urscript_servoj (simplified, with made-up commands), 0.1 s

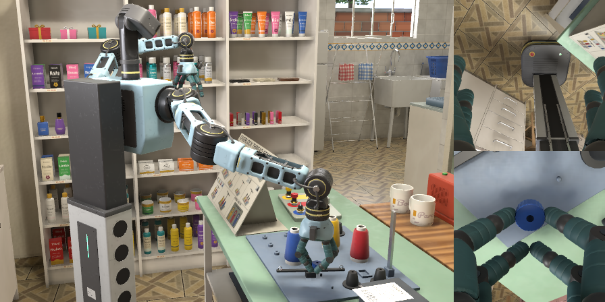R joints 109 130 -114 59 84 -76 5, 13 -748 86, 0 0 -100, 30 -95 0, 22, tips 18 -18 131, 19 20 131, -19 8 128, -19 -8 128. L joints 128 34 -107 89 -59 97 -38, 472 146 418, 0 0 -100, 0 -100 0, 112, tips 19 66 131, 19 -66 131, -19 -66 131, -19 66 131. Torso joints 737. Base. Camera -1008 -1306 672, 75 62 -24, 64 -77 -1
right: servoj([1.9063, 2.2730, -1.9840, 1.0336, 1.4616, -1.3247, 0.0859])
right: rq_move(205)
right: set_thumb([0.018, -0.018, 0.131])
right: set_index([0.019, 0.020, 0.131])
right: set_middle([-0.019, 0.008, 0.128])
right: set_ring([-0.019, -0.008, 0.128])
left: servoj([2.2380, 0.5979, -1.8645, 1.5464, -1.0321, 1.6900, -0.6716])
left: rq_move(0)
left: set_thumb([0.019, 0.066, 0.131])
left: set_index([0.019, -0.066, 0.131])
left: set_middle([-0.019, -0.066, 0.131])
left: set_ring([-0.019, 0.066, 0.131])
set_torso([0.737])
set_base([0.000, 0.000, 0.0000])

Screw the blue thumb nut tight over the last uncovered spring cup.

right: servoj([1.7741, 2.3224, -1.8183, 1.2464, 1.4697, -1.4289, 0.1204])
right: rq_move(237)
right: set_thumb([0.018, -0.012, 0.129])
right: set_index([0.019, 0.009, 0.128])
right: set_middle([-0.019, 0.007, 0.128])
right: set_ring([-0.019, -0.009, 0.128])
left: servoj([2.2375, 0.5971, -1.8645, 1.5450, -1.0323, 1.6897, -0.6722])
set_base([0.000, 0.000, 0.0001])
